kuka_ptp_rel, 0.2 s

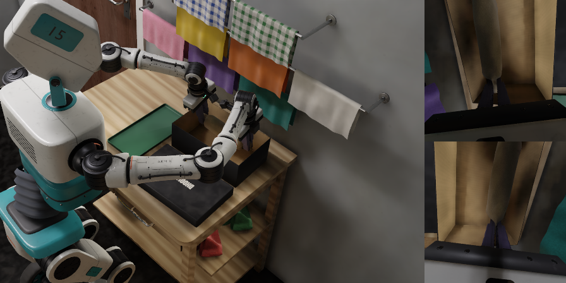R joints 94 41 -90 71 87 -80 -69, 629 -284 88, 24 4 -97, 96 16 24, 5. L joints 99 -14 -101 42 92 -82 -24, 594 -76 88, 24 4 -97, -96 -16 -25, 10. Torso joints 279. Base. Camera -470 -1209 1480, 50 51 -70, 75 -65 7

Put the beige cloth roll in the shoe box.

R: PTP_REL {A1 -1.38, A2 -0.78, A3 -0.42, A4 -1.46, A5 0.12, A6 0.38, A7 -0.67}
R: GRIP(5.6)
L: PTP_REL {A1 -2.03, A2 -0.99, A3 0.19, A4 -2.84, A5 0.18, A6 -0.14, A7 -1.78}
L: GRIP(7.8)
